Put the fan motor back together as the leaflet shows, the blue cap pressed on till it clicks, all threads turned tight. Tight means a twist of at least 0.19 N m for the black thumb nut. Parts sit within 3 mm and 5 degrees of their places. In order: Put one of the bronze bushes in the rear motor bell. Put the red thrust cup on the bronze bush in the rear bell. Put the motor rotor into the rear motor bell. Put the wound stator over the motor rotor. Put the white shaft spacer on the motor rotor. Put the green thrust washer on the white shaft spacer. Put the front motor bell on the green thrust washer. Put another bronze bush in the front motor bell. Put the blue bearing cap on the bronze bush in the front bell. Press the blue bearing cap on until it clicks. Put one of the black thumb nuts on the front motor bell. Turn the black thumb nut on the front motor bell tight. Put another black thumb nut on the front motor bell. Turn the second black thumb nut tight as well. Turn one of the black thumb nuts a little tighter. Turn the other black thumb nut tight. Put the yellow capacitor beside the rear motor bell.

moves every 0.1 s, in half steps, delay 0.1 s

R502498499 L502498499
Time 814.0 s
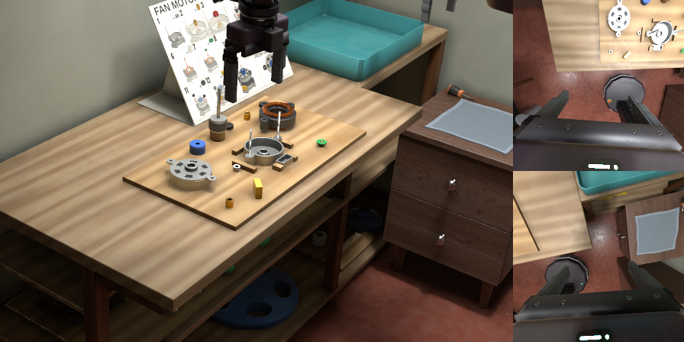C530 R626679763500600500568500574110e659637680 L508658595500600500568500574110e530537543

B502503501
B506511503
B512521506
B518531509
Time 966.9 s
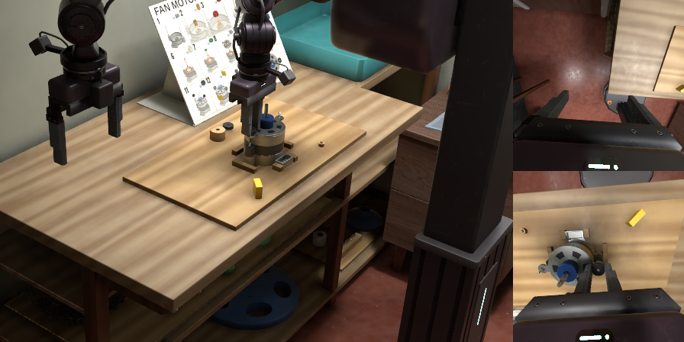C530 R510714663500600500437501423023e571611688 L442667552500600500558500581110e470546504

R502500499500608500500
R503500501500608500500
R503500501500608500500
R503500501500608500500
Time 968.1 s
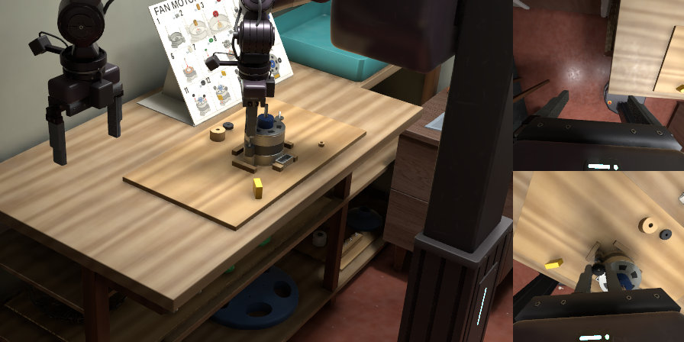C530 R510714663500600500505500600023e579625682 L442667552500600500558500581110e470546504

R504500498500608500500
R504500498500608500500
R504500498500608500500
R504500498502608499500
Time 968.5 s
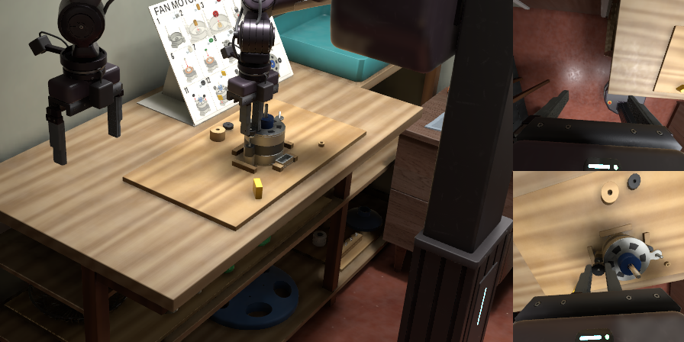C530 R510714663500600500577500564023e581630679 L442667552500600500558500581110e470546504

R504500498500606500500
R504500498500572500500
R504500498500528500500
hold
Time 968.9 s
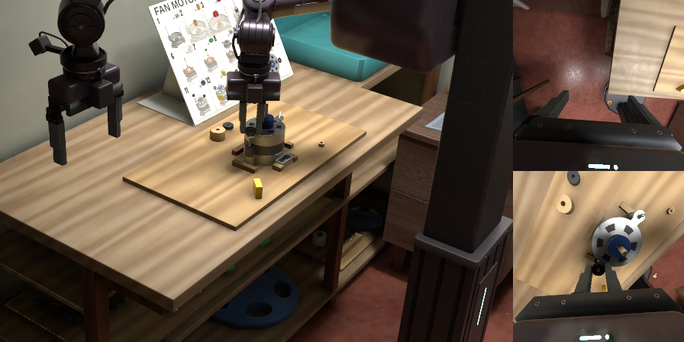C530 R510714663500600500600500506023e582634675 L442667552500600500558500581110e470546504

hold
R502500499500498500514
hold
hold
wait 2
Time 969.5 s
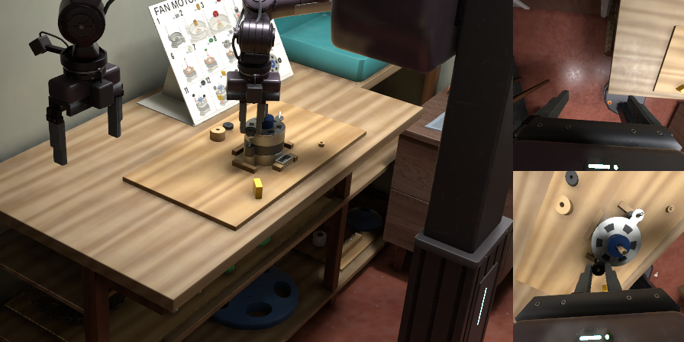C530 R510714662500600500600500506027e582634675 L442667552500600500558500581110e470546504

R503498501
R501494502
R498482505500496500500e489490509
R492476512500484500500
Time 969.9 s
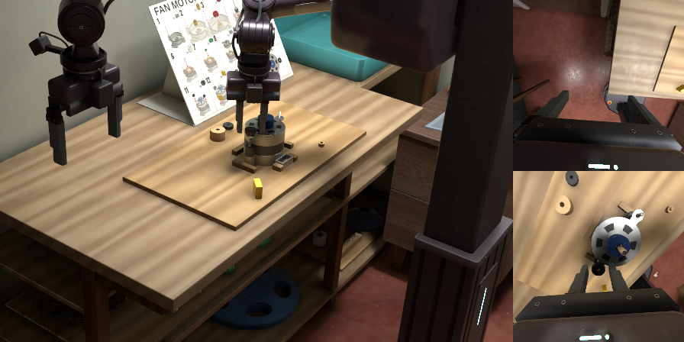C530 R510713663500600500600500506037e582634675 L442667552500600500558500581110e470546504

R484478523500464500500
R472490535498442501500e466468517
R461508550498418501500e453458521
R459526564500404500500e442454517
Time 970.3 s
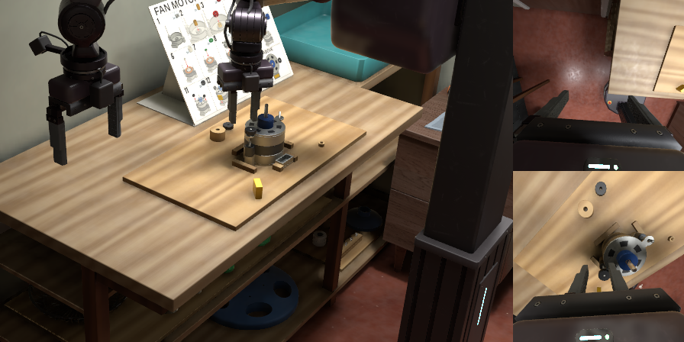C530 R504710669500600500592500540037e578629678 L442667552500600500558500581110e470546504

R462534572500398500500e434444514
R472534580501396502500e437448506
R487536589501394502500e447466493
R502536587500398500500e451482483
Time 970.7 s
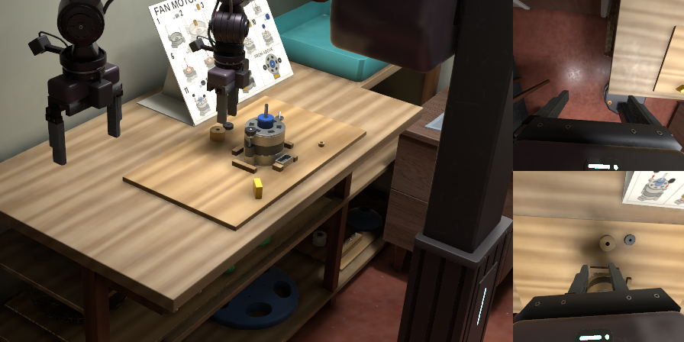C530 R496718686501600500537500593037e565618681 L442667552500600500558500581110e470546504

R510532581500406500500e451490474
R514528570501420502500e450496467
R513518549501446502500
R508508527501468502500
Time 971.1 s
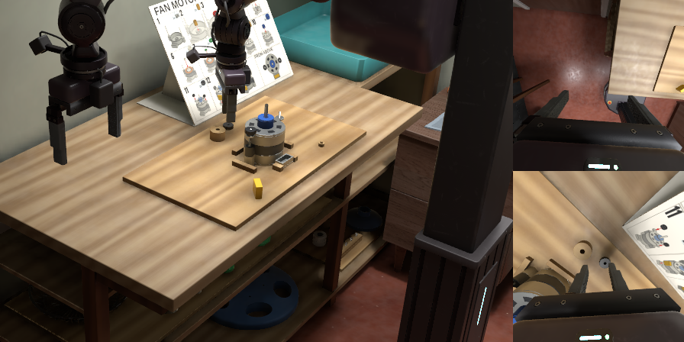C530 R498726703500600500473500596037e555615677 L442667552500600500558500581110e470546504

R507502510500484500500
hold
hold
hold
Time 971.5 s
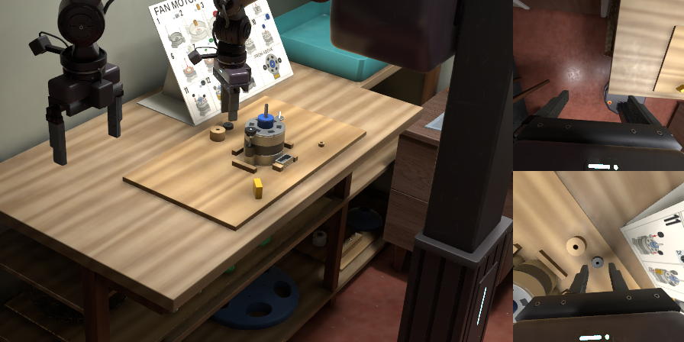C530 R498726705500600500462500593037e551615673 L442667552500600500558500581110e470546504

hold
hold
R506510495
R508524494e467518451
R506524493e475520454
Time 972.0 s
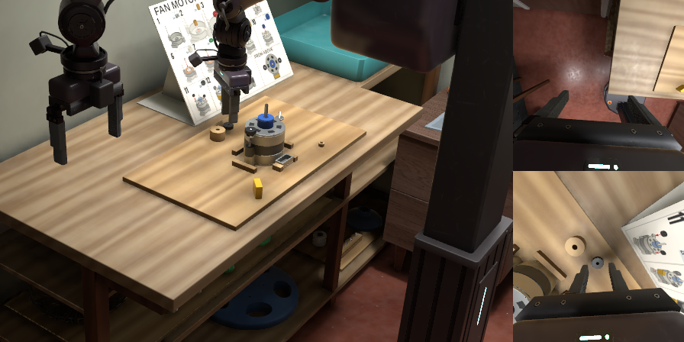C530 R498728706501600500463500593037e549616671 L442667552500600500558500581110e470546504

R502516499501502502500e487516471
R505514498e497512484
R510508498500500500500e501506493
R509500496e501502497
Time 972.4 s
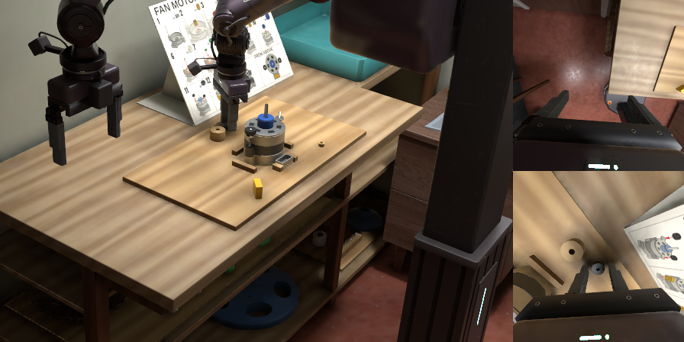C530 R498733705500600500463500593037e546620664 L442667552500600500558500581110e470546504

hold
hold
R507496497500500500463
hold
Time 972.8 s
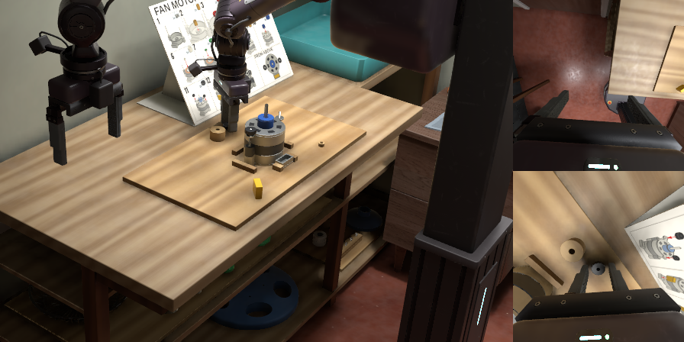C530 R498734705500600500463500593037e546620664 L442667552500600500558500581110e470546504

hold
R505496498
hold
hold
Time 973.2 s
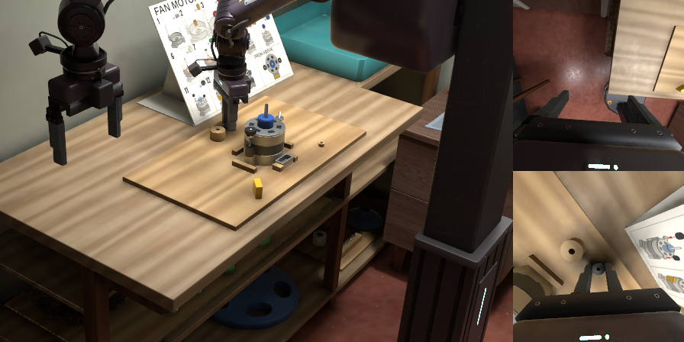C530 R498734705500600500463501593024e546620664 L442667552500600500558500581110e470546504

R507494497500498500500
R510486498500486500500
R510472498500472500500
R514456492500452500500
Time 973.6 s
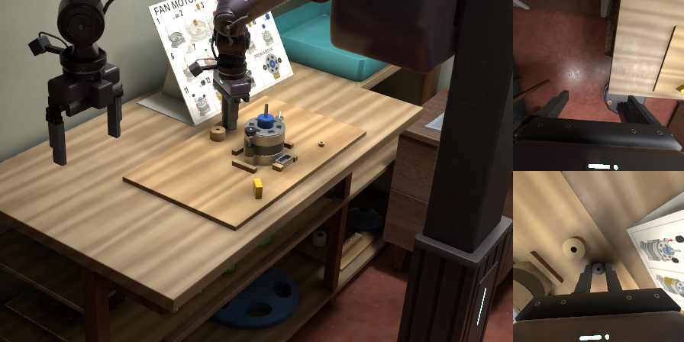C530 R498733705501600500459500591024e547619666 L442667552500600500558500581110e470546504

R519444489500432500500e551448580
R524444485498414501500
R525450478498402501500
R530460474498396501500
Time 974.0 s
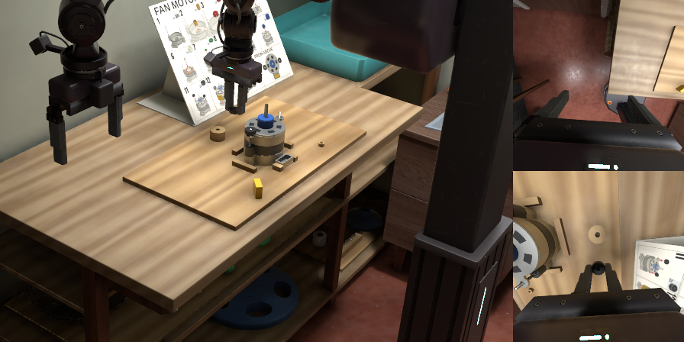C530 R502721703500600500415500553024e558607684 L442667553500600500558500581110e470546504

R536470473499394498500
R543474470499396498500
R549476467498396501500
R553476466498396501500e541476523
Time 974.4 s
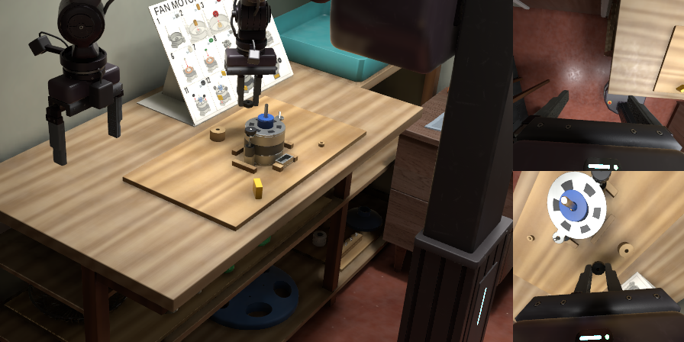C530 R510714697500600500403500475024e564595691 L442667552500600500558500581110e470546504

R553476466500398500500e544488520
R546480471500398500500e544498515
R539482474500398500500e531498510
R535490476499410498500e527496507
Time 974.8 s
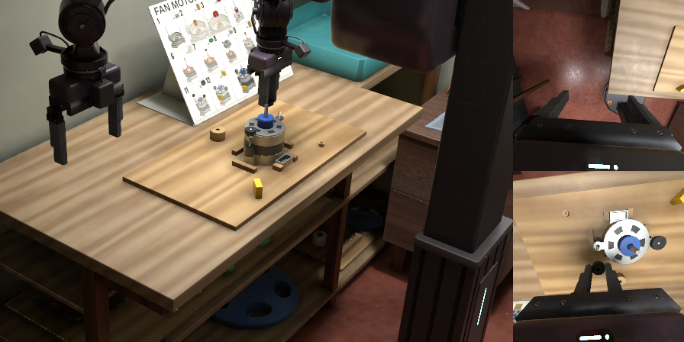C530 R520710690500600500450500414024e575590696 L443667552500600500558500581110e470546504

R529494481500428500500e515498504
R525498482500450500500e512498503
R520498487498472501500e514504502
R514498492497488499500
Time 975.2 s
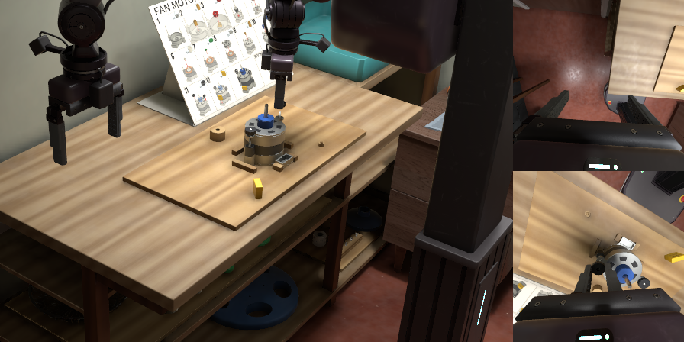C530 R526708686500600500493501400024e581589698 L442667552500600500558500581110e470546504

hold
hold
hold
hold
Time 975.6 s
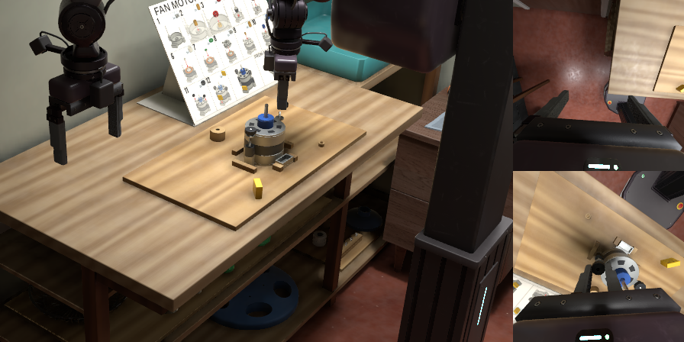C530 R527708685501600499499499400024e582590698 L442667552500600500558500581110e470546504

hold
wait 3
R497502499
R495506498
R497508499
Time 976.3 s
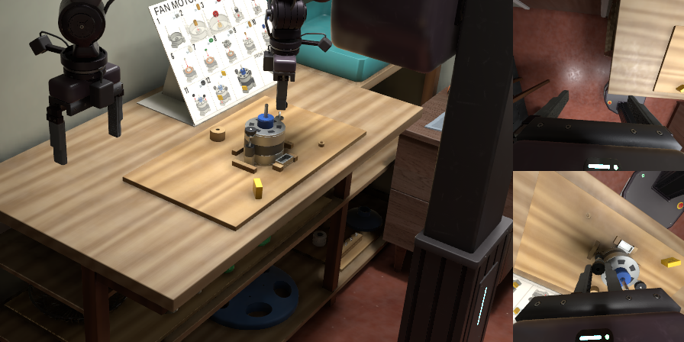C530 R526709685501600499499499400024e582590698 L442667552500600500558500581110e470546504

R499508498
R501510497
R502512499501500502500
R503512501
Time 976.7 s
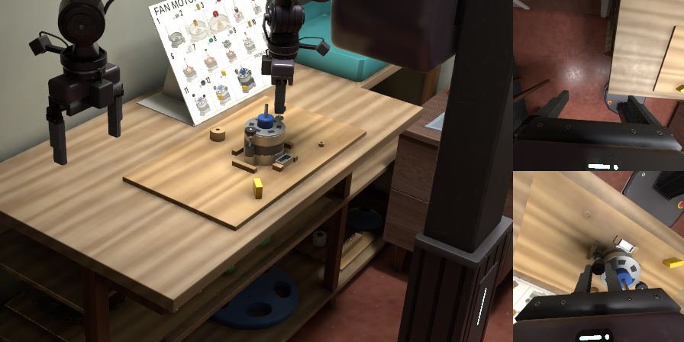C530 R526711685501600499499499400024e580591697 L442667552500600500558500581110e470546504

R502512499
hold
hold
R503500501500546500500
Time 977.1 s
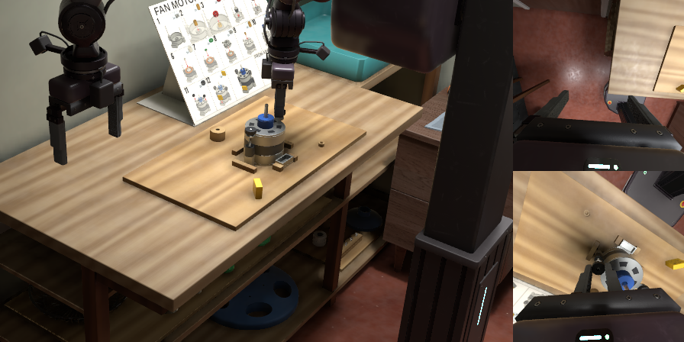C530 R526713685500600500499500400024e580592697 L442667552500600500558500581110e470546504

R503500501500594500500
R503500501500612500500
R503500501500612500500
R503500501500612500500e507520497
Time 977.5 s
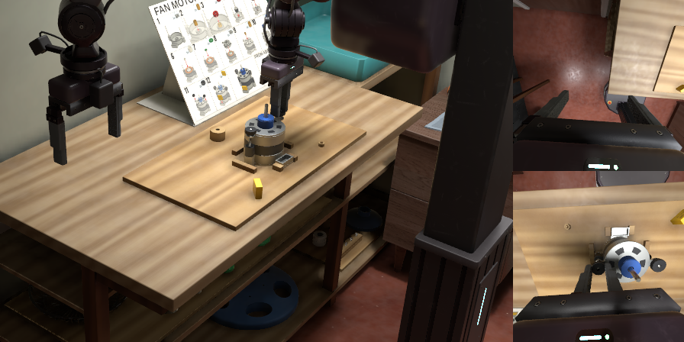C530 R526713686500600500436500423024e583596697 L442667552500600500558500581110e470546504

R504500500500610500500
R504500500500612500500
R504500500500612500500
R504500500500612500500
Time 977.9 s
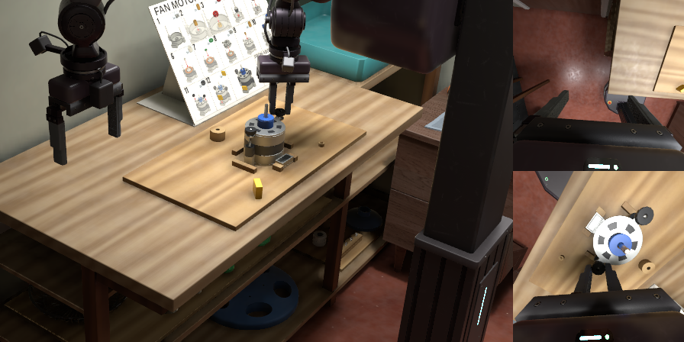C530 R526713686500600500401500487024e587600696 L442667552500600500558500581110e470546504

R504500498500612500500e504518494
R504500498500610500500
R504500498500610500500
R504500498500612500500
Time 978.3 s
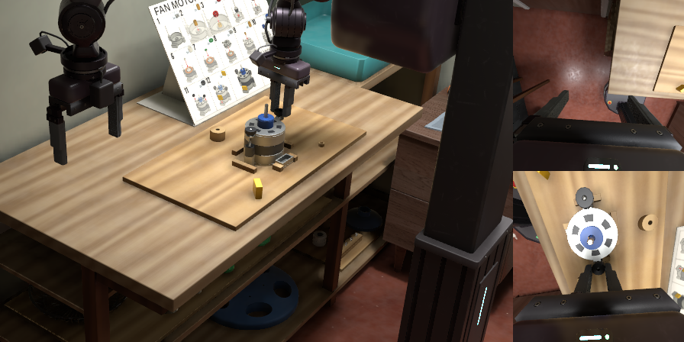C530 R527713686500600500432500573024e590604695 L442667552500600500558500581110e470546504

R504500498500612500500e502516495
R501500497500612500500
R501500497500612500500
R501500497500612500500
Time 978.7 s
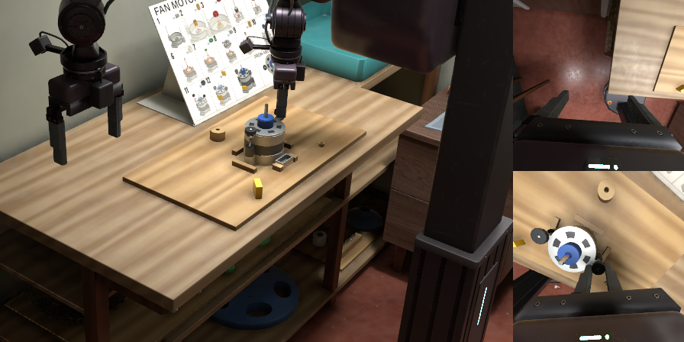C530 R527713685500600500511500599024e592608694 L442667552500600500558500581110e470546504

R501500497500612500500
R499500498500612500500e501516493
R499500498500610500500
R499500498500612500500
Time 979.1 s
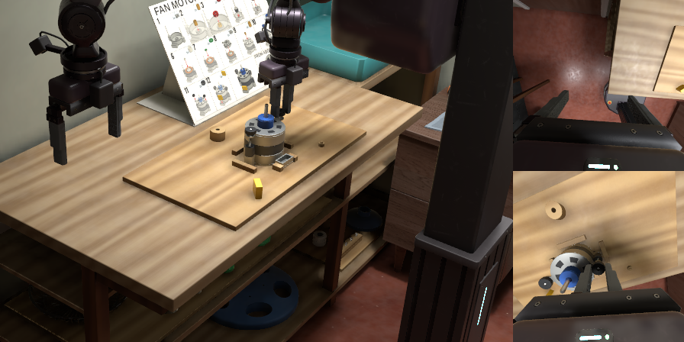C530 R527713685500600500583500556024e594612692 L442667552500600500558500581110e470546504

R500500500500604500500
R500500500500564500500
hold
hold
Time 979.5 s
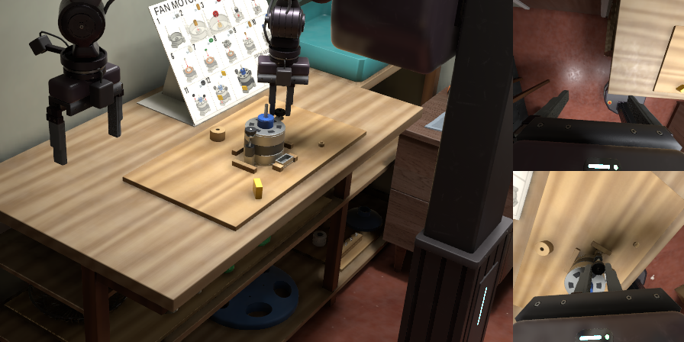C530 R526713684500600500600500499024e595616691 L442667552500600500558500581110e470546504

R502500499500500500500
hold
R502500499500500500510
R503500501500500500507
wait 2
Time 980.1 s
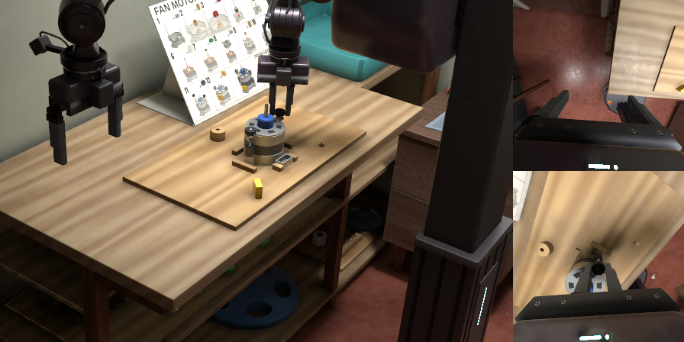C530 R527713685500600500600500499030e595616691 L442667552500600500558500581110e470546504

R501498497500492500500
R504498498500454500500
R504498498500414500500
R503498501501396502500
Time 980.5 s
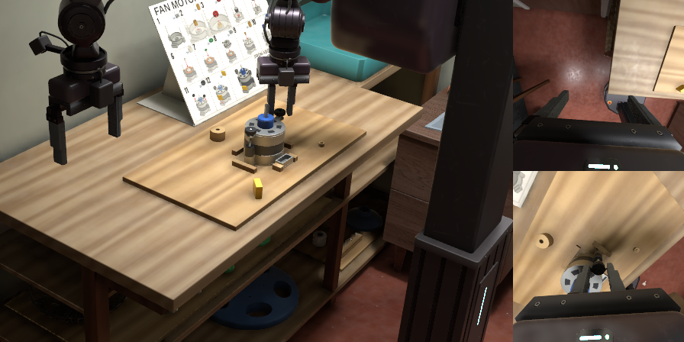C530 R527713685501600500597499523031e595616691 L442667552500600500558500581110e470546504

R503498501500392500500
R504498500500392500500e486480508
R503498501498392501500
R501498502500392500500
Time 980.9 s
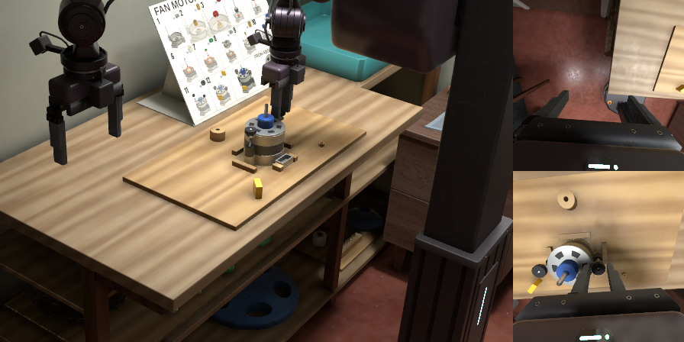C530 R527713685500600500549500587031e594612693 L442667552500600500558500581110e470546504

R503500501500392500500
R500500500500392500500
R503498501500392500500e484480507
R500498500500392500500
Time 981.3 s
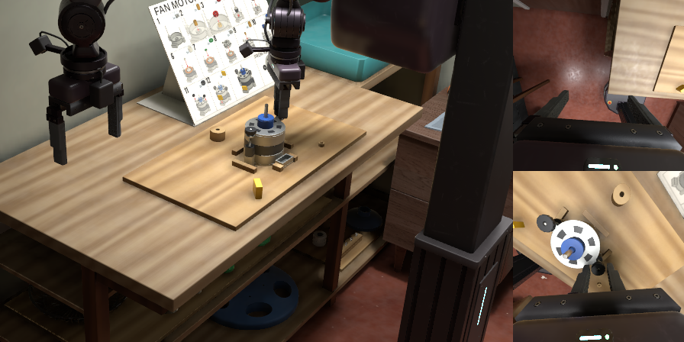C530 R527713685500600500468500595031e592609694 L442667552500600500558500581110e470546504

R501498502500392500500
R502498499500392500500
R500498500500392500500
R502500499500392500500e480480505
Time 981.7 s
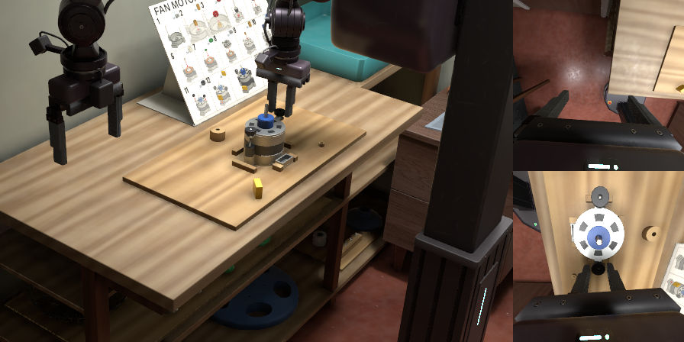C530 R527713685501600500409500540031e589605695 L442667552500600500558500581110e470546504

R500500500498392501500
R499498498498392501500
R501498497500392500500
R502498499501392502500
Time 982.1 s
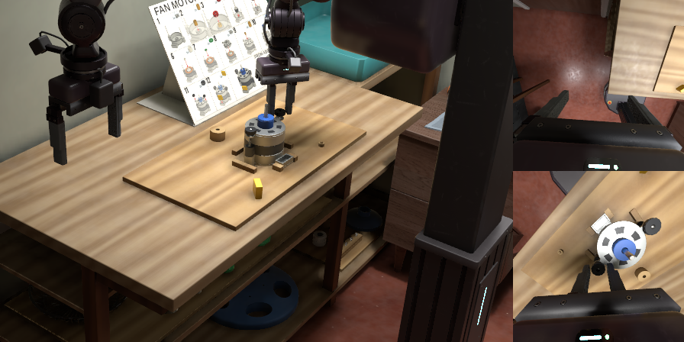C530 R526713685501600500409500460031e586600696 L442667552500600500558500581110e470546504

R502498499501392502500e479478503
R504498498500392500500
R501498497500392500500
R502500499500392500500
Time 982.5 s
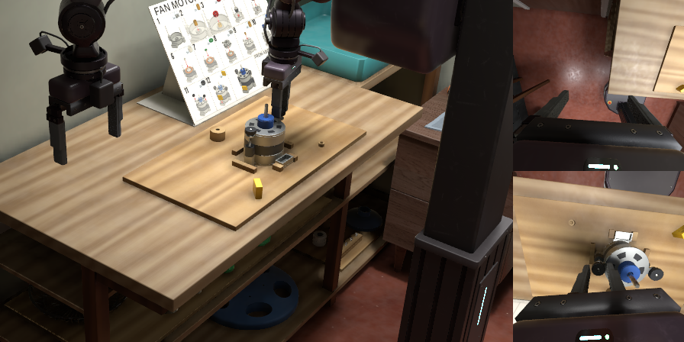C530 R526713685500600500468500405031e583596697 L442667552500600500558500581110e470546504

R502500499500392500500
R502498499500392500500e484490498
R504498498500392500500e493498499
R504498498498392501500e493498499
